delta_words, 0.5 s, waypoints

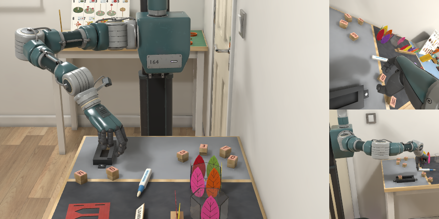R -159 595 1229, 1 100 2, 80 1 -60, 46, tips 15 17 124, 24 77 125, 6 78 126, -10 40 66, -21 39 59. Base. Camera 676, 0 36 93, 100 0 0

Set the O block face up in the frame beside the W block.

R right 7 down 20 near 31 tipnear 1 cw 7 tipleft 1 open 1t500500500i500500500m500500500r500500500l501500499 B499500500
